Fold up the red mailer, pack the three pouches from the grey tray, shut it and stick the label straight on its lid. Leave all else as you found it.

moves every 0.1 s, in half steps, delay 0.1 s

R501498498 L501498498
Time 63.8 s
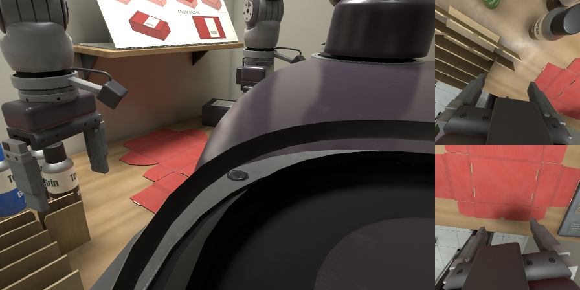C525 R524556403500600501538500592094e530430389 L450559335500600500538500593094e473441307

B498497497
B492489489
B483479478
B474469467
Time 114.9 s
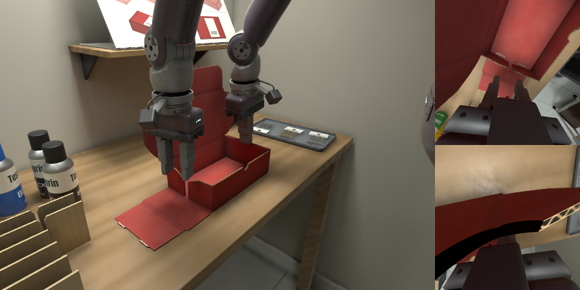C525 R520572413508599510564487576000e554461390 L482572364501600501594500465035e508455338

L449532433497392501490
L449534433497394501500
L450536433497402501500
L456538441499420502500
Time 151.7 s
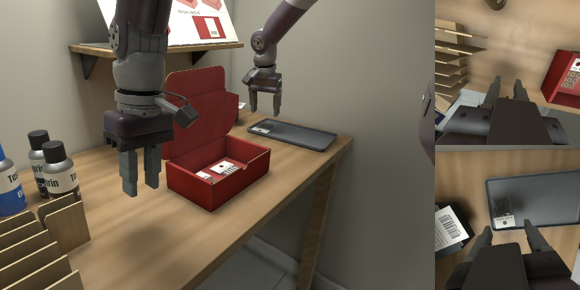C525 R542571472511598516584499446071e571474419 L471568348494599492566510574031e503449331

hold
R500498500
hold
R504500499
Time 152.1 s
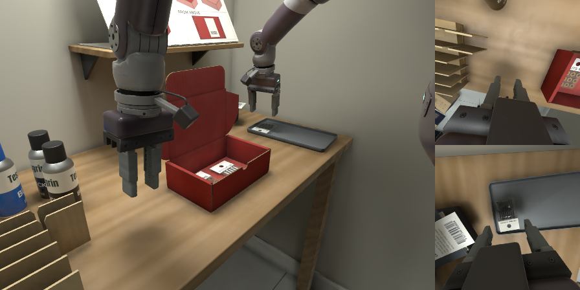C525 R542571475511598516583500445071e572477421 L471568348494599492566510574031e503449331

R516510508
R529520516
R539526521
R541530522
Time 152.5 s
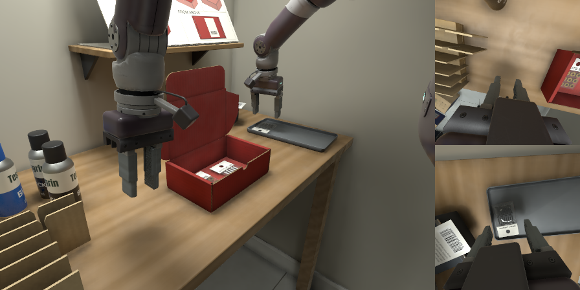C525 R546574478511598516583500445071e573478422 L471568348494599492566510574031e503449331

R534536518
R525540513
R515532507
R506524500
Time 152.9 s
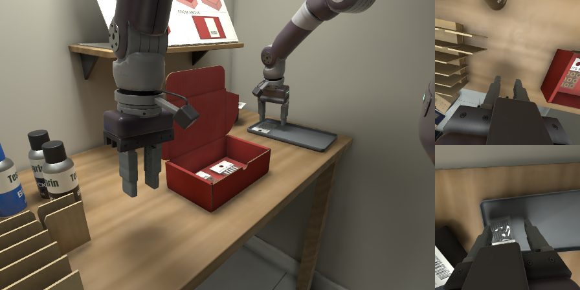C525 R552583482511598515583500445071e577487425 L471568348494599492566510574031e503449331

R509510492
R517504487
R523504482
R523502482
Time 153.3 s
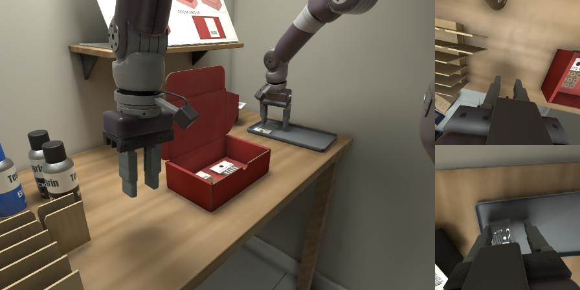C525 R554584481510598516583501445071e578486425 L471568347494599492566510574031e503449331

R515490486
R501478490
R474470496
R457474496
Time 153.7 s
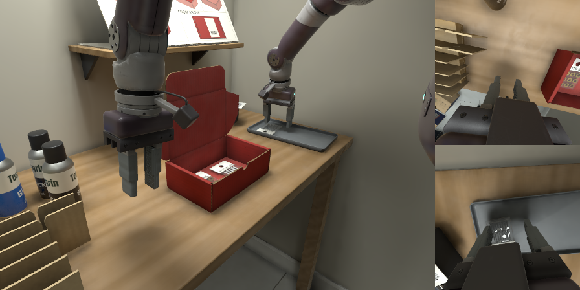C525 R555582478510598516583500445071e578481425 L471568348494599492566510574031e503449331

R466484495
R489494496
hold
hold
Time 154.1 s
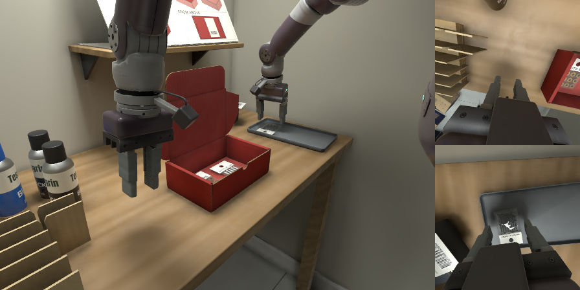C525 R550579478511598516583500445071e575481423 L471568348494599492566510574031e503449331

hold
R501516498
R499532497500498500500
R499536496
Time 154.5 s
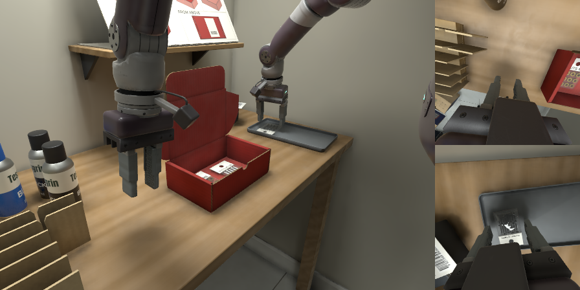C525 R550582478511598516583500445071e575482424 L471568347494599492566510574031e503449331

R501526498
R503514499
hold
hold
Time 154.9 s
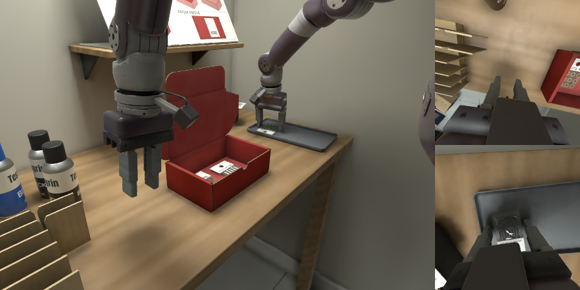C525 R549587478511598516584500445071e575488424 L471568348494599492566510574031e503449331

R501498496500500500497
hold
R501498498500500500497
hold
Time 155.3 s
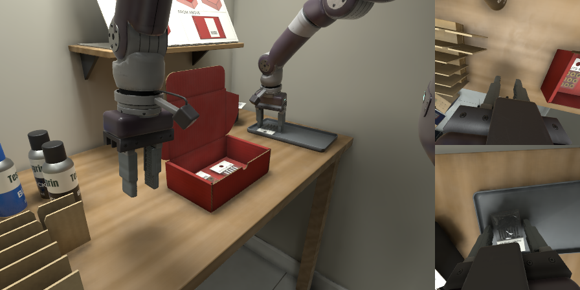C525 R549587478511598516584500445065e575488424 L471568348494599492566510574031e503449331

R501498498500500500497
hold
R501498498500500500497
hold
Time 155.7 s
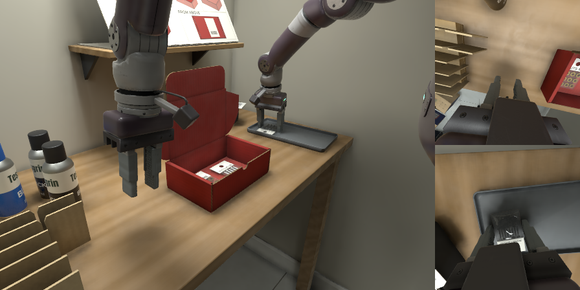C525 R549587478511598516584499445059e575489424 L471568348494599492566510574031e503449331

R503498499502500501497
hold
hold
R501498496
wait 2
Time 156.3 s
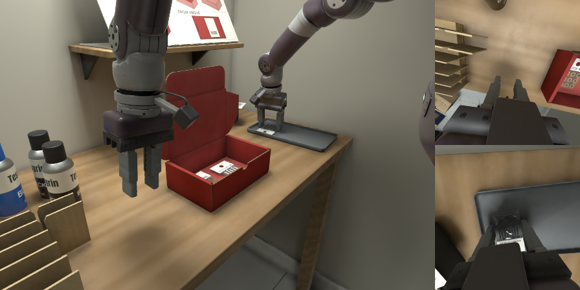C525 R549587478511598516584500445058e575488424 L471568348494599492566510574031e503449331

hold
R496474486500494500500
R491452470498486499500
R481442441497476497500
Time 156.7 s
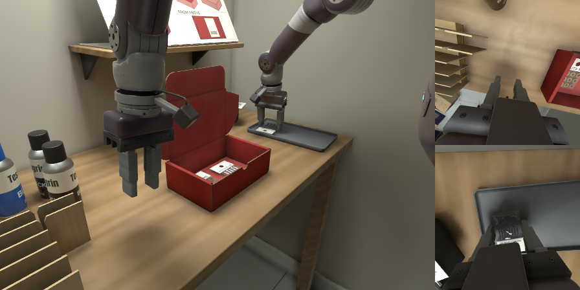C525 R549584476510598516585500448058e575486423 L471568348494599492566510574031e503449331

R476446412496466494500
R474456394494458492500
R474466388490454491500
R472472386490450491500
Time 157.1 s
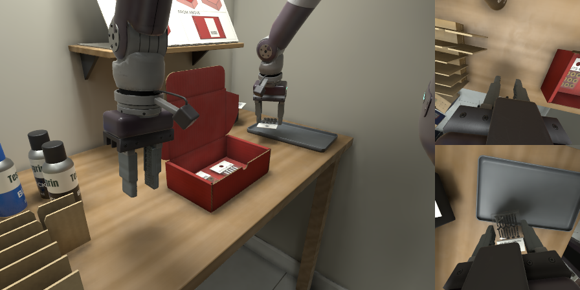C525 R544574458510598516596494472058e571469415 L471568347494599492566510574031e503449331

R470470387490446492500
R467466388491444497500
R464464391490444499500
R455466393492442504500
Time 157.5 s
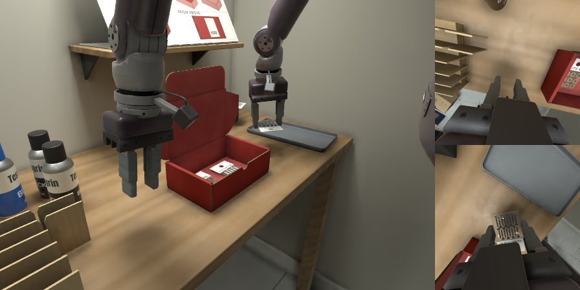C525 R537568434508599514599490511058e566457403 L471568348494599492566510574031e503449331

R447472398496444507500
R434480405497446508500
R424486412499448510500
R415494419501452511500
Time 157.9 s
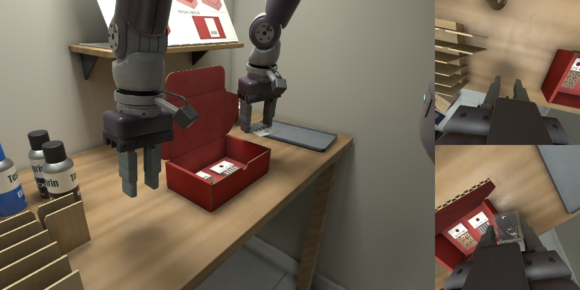C525 R524563414499599514586494550058e562450389 L471568347494599492566510574031e503449331

R414498428501458509500
R423500439500468506500
R435500449500476506500
R452500461499484504500
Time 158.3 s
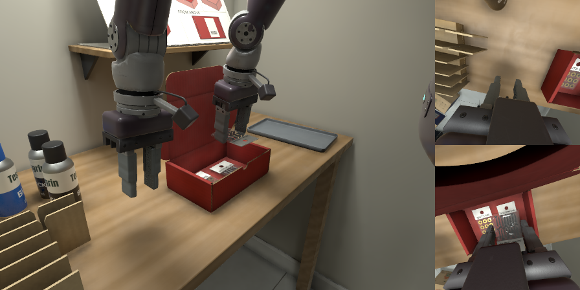C525 R508563399490599514570497572058e556452380 L471568347494599492566510574031e503449331

R471500474499490502500
R485498487499494502500
R496498494
hold
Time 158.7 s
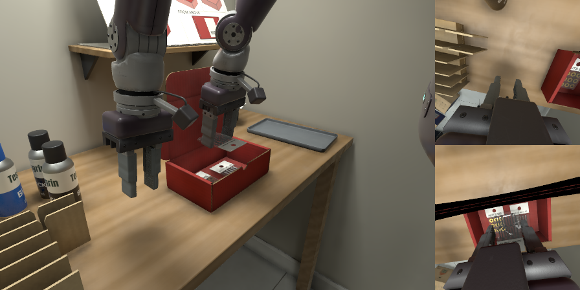C525 R501563394488598513565498576058e553455376 L471568347494600492566510574031e503449331

hold
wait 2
R504498501
hold
R504496501
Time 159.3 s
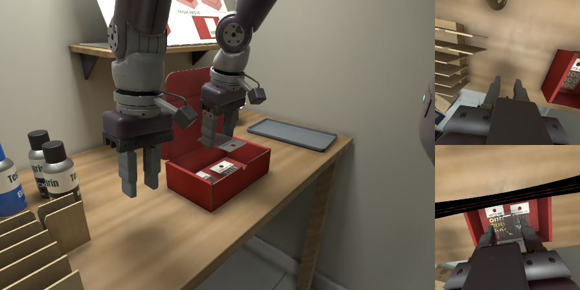C525 R502564394488598513565498576058e553455376 L471568347494600492566510574031e503449331

hold
R502498501
hold
R504514501
R506542500
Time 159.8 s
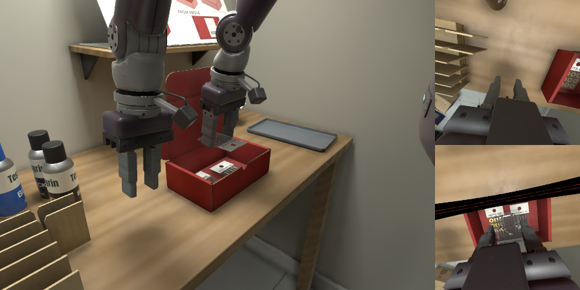C525 R502563395488598513565498576058e553455376 L471568347494600492566510574031e503449331

R508566501
R508578501
R506572502
R504554501
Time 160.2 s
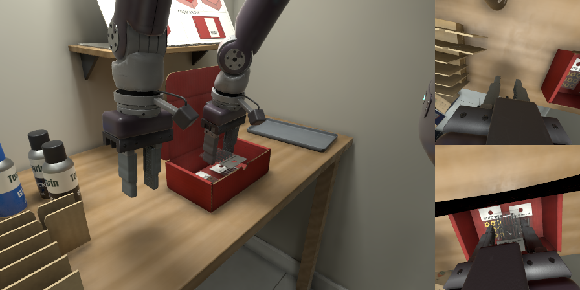C525 R502576395488599513565498576058e550464377 L471568347494599492566510574031e503449331

R502532501
R503512499
R503500499500500500513
hold
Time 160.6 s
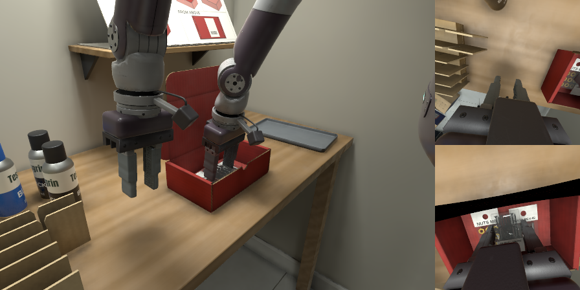C525 R503584395488598513565498576059e549471378 L471568347494599492566510574031e503449331

hold
hold
hold
hold
R502472501502490501497 L499470515502524501500
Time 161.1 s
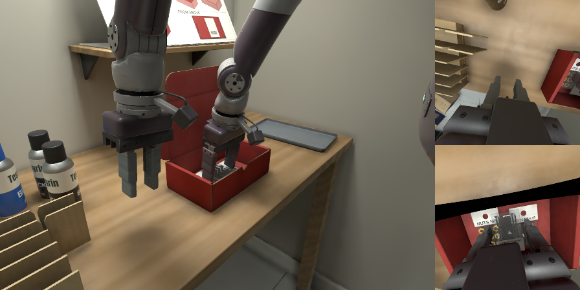C525 R503584395488599513565498576071e549471378 L471568347494600492566510574031e503449331

R504442501506478502492 L494444530504548501500
R511412510515462501500 L493430542506568500500
R523400520522446497493 L494430544508582501500
R539404534525434494500 L491434546509590499500
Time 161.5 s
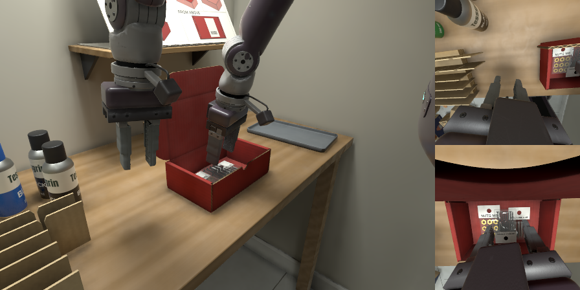C525 R504571396485597517548492588056e552461377 L469557354492600499589508544031e506443330

R554414547525426489493 L491442547506590496500
R557420557518424485500 L489448553504590493500
R550422559510424482493 L492454556505588491500
R539430553500432481500 L501470555505574491500
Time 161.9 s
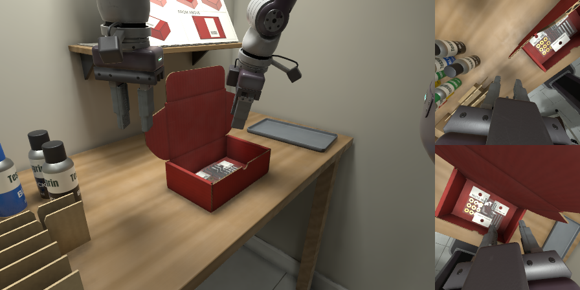C525 R515551408481596522488476596042e564439381 L466544366499600508596503473031e507439329

R529438545491442482500 L512484552505560491500
R522442543484446484494 L519492546504550493500
R509444556477442486500 L522500537504536495500
R494456563475442487500 L520506523503522497500
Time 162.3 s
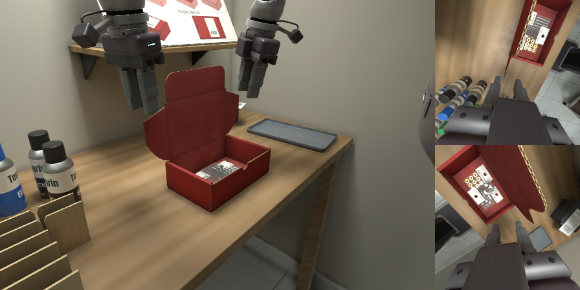C525 R520540417486599508451486586036e569433387 L469542376508599510581500441031e507442333

R477486556479454493500 L512504514503512499500
R469514544487466496497
R472522527494478498500
R480518515500488500500
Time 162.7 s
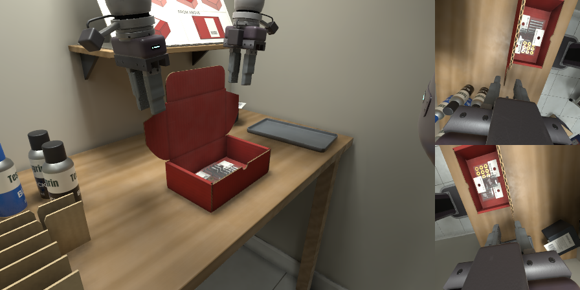C525 R515538428492599491426500568033e567441399 L471543379509599510576499435031e507444335

R492508506
hold
R500498500499500502500
hold
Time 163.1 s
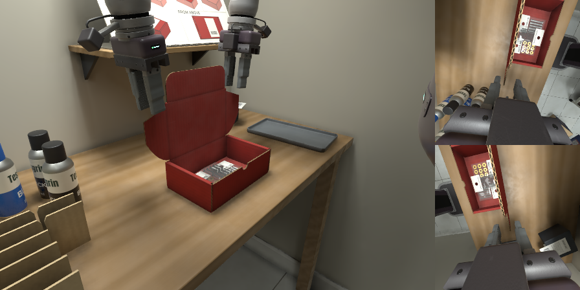C525 R513540429492599491424500565033e564445400 L471543378509599510576500435031e507443335

R503498499500500500500
R503502499 L501504498
R503520499 L501520498
R503538499500500500497 L501536498
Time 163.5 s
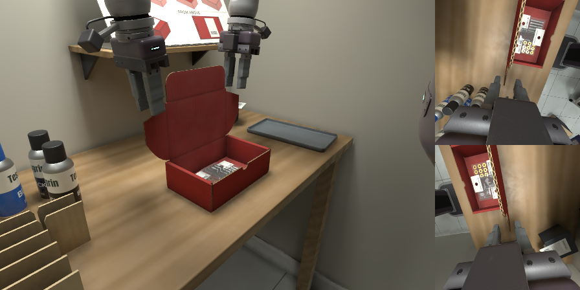C525 R513541429492599491424500565033e564445401 L470544378509599510576500435031e507444335

R503540499 L502538501
R503530499500502500483 L503530499500498500482
R503514497501510503500 L503514497502492501500
R506502494501520503496 L506502494502482501483
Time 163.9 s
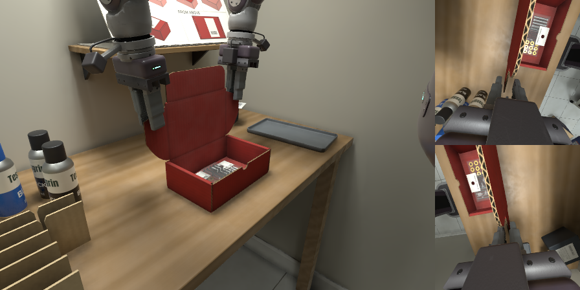C525 R513549429492599490425501566013e563450402 L470551378510599510577499436013e505448336

R510496489499536502500 L513496492503464499500
R514498484499552504500 L518498491504448499500
R514498477498572506500 L524498491505428497500
R513498473497588508500 L530498493507412498500
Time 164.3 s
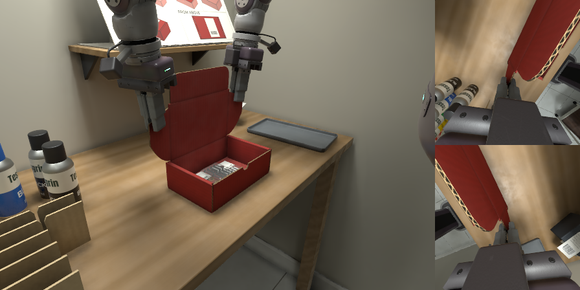C525 R515549427487599493449499586008e564447401 L473551377506599515593500462007e506446335

R508498469497598509500 L535498497509402497500
R503498465494604511497 L535498501512396496500
R497498465491604514500 L535498509514396490500
R491498470487602513505 L531498514514398488500
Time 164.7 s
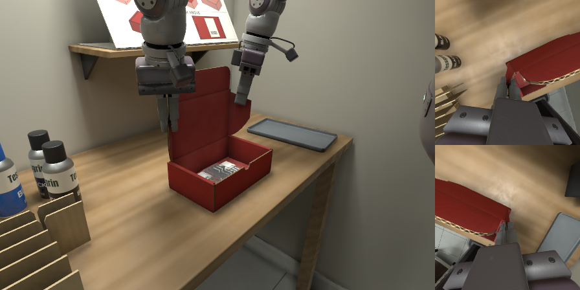C525 R516549421478597503519501598003e566440395 L480551376495597522594498533008e512439334

R486498472484596510500 L525498519511404485500
R483498475484586505500 L519496519508414484500
R483500482486570504500 L515498518505430485500
R489500488491546501515 L510498514503456491515
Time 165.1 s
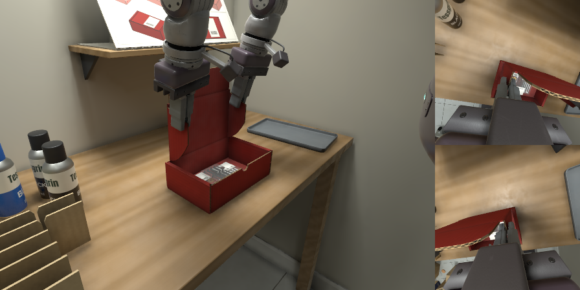C525 R513549416476597509575512565007e565438390 L484551380489597523552486584007e516437336

R504498499502490501500 L501498498499510502500
R517496512511436499512 L491498482498562512513
R520492521514408496500 L482492477494592517500
R518482523515406494500 L480482479491594516500
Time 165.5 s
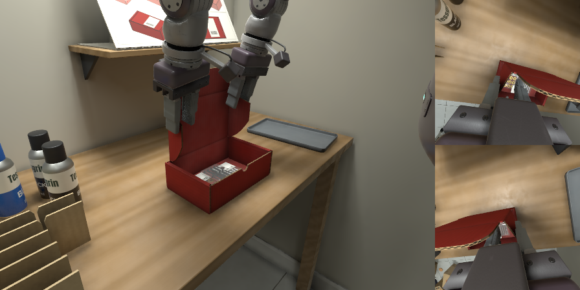C525 R514549417476597508562510578034e565438390 L483551379490597524567489574034e516437336

R511460518511430493500 L482460484492572510500
R506444513502466494506 L490436491494540504491
R513450511484516492500 L499414497496506501500
R522470511468556489505 L508404509496484499484
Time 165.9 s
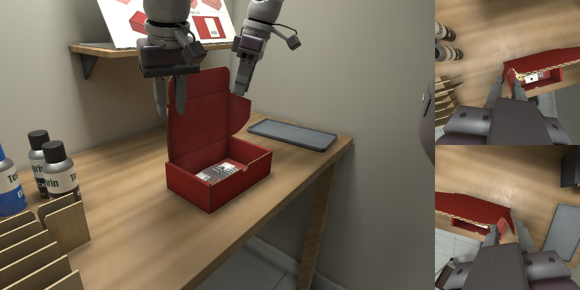C525 R516540420478597502528504596040e569435393 L480541377494597523592496539025e516434331

R523482514461574489500 L522412543497468497500
R523486514461574489505 L536430577495460496492
R523486514463570490500 L546448597496458494500
R522488511469558492500 L548466598497460495500
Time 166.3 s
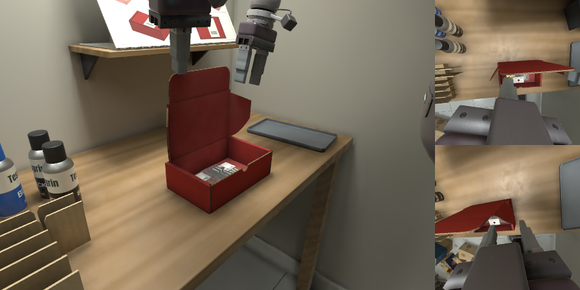C525 R521536423482597485572523565050e572435398 L485524388492598519581496559000e524426331

R513492504482534496500 L541496581499468497500
L528522556501478498500
L514534528501486498500
L504532506501492498500
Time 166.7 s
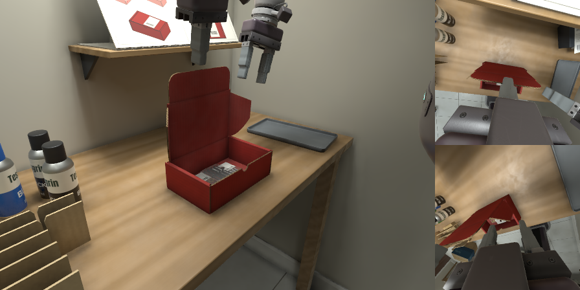C525 R523535425481596478585528545050e574436402 L492525404490598515566495575000e528432341

R501498496500500500500 L501518498
hold
hold
hold
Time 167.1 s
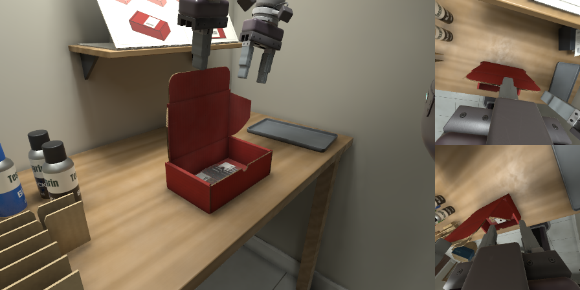C525 R523535424481596478585528545050e574436402 L492527404490598515565495576000e527434343

hold
hold
R498498499
hold
hold
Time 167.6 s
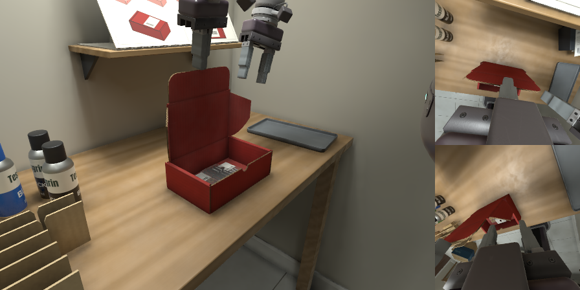C525 R523535424481596478585528545050e574436402 L492527404490598515565495576000e527434343

L504512495
R501498498 L508506490500504500500
L511500485500508500500
L511502485
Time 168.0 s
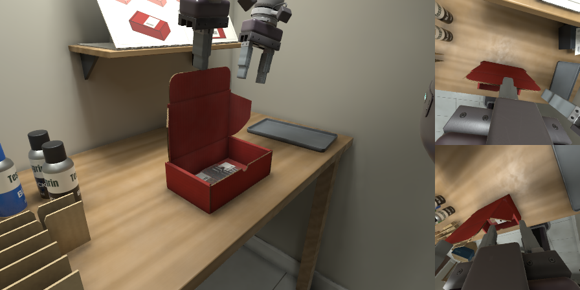C525 R523535424481596478585528545050e574436402 L493527403490598515566495575000e528434343

L511508487
L511512485
L514516484
L523520476
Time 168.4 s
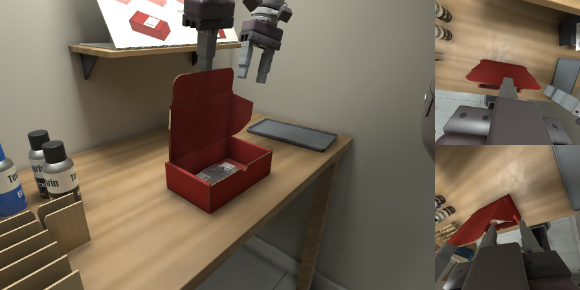C525 R523535424481596478585528545050e574436402 L495527401490598516567495574000e529432341

R498500499 L532524466
L538528460
L541532459
L538538460
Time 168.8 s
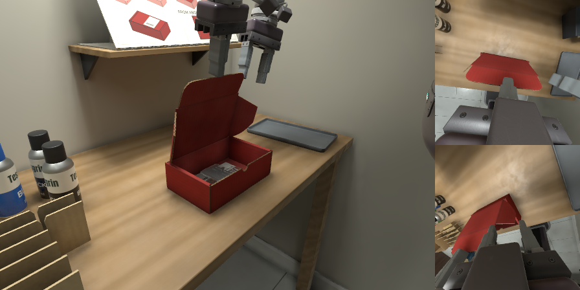C525 R523535424481596478585528546050e573436402 L502529395490598516567495574000e532428338

L535544463
L528552471
L520556479
L514560484
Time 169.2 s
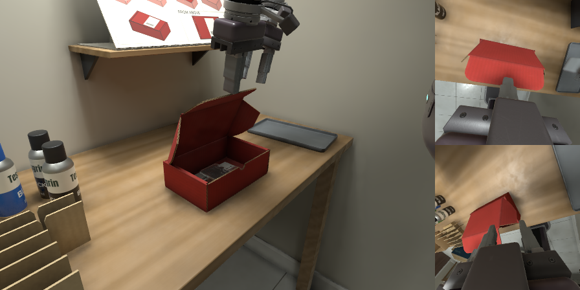C525 R523535424481596478585528546050e573436402 L509537388490598515567495574000e535427337

L508560490
L501554496
L495546503
L489540509
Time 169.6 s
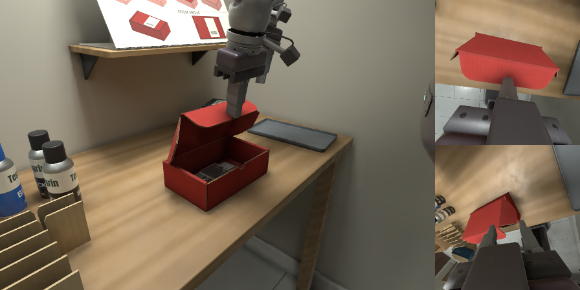C525 R522535424481596478585528545050e574436402 L510549387490598515567495574000e533433342

L483534513
L482524515
L486512510
L501486496
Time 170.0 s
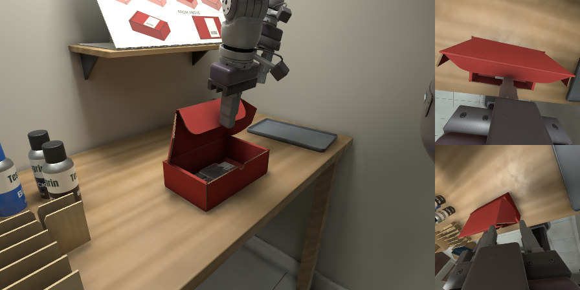C525 R523535424481596478585528545050e574436402 L507555390491598515567495574000e530439346

L513460485
L511444487
L504436495
L498436499
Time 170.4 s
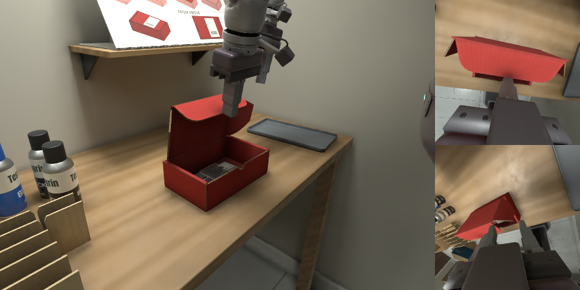C525 R523535424481596478585528545050e574436402 L509546389490598515567495574000e532434343

R497500495499498504525 L492438497501500498519
R491504476489496526500 L473444485499498496500
R484506459480492548540 L452454467501494492527
R485512463479492552518e515514530 L438476458506490487500e481494481
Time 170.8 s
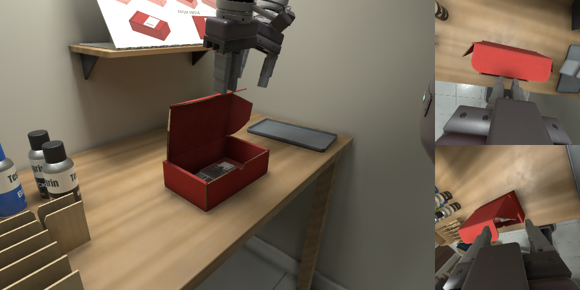C525 R521536421470591472580540546088e575436402 L504534387492599515566494575034e533427336

R487516475482494547500 L432498457511488478526
R492512487489498528500 L435518462525488464500
R497504495496500511500e502512507 L441526468539490452517e397538466
L446526472547490448500
